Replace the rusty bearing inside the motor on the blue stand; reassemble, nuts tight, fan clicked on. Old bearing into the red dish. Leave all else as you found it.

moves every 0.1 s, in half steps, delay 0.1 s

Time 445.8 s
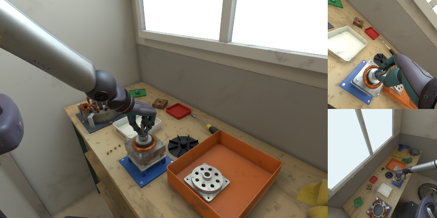C531 R477594376500600500569500572005t515537624i525556626m506557625r490543556l478542551e417476314

R498452499
R500450500
R498450499
R497452501i496486494
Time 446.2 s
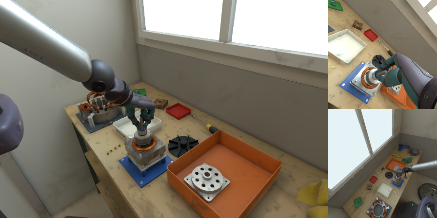C531 R477588376500600500569500572005t516537624i525556626m506557625r490543556l478542551e413473314

R497458501
R497464501
R498474499
R498482499
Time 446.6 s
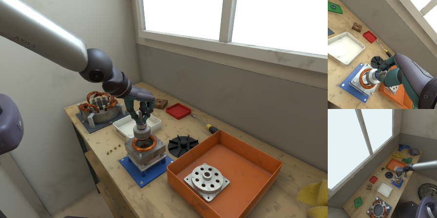C531 R477582376500600500569500572005t516537624i524556626m506556625r490543556l478542551e409470314

hold
hold
hold
R506480516
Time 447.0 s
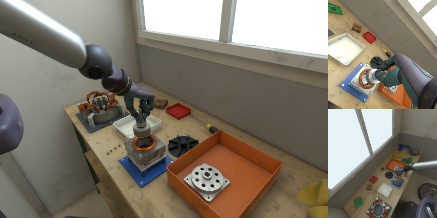C531 R478580376500600500569500572005t516537624i524556626m506556625r490543556l478542551e408469314

R517468534
R536468567
R553476592
R563486612
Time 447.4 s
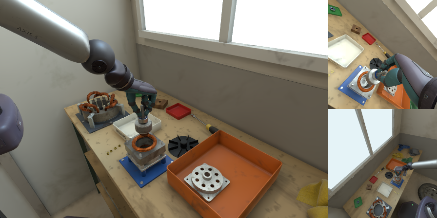C531 R480577379500600500569500572005t516537624i524556626m506556625r490543556l478542551e409468317

R568490621
R569492624
R569492624
R571492624
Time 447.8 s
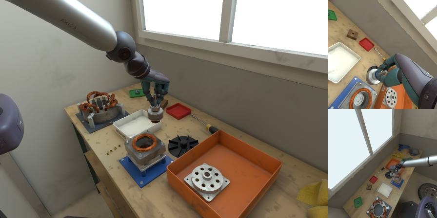C531 R490577397499600500569501572005t516537624i524556626m506556625r490543556l478542551e419469331

R571494624
R569498624
R565508618
R557526603
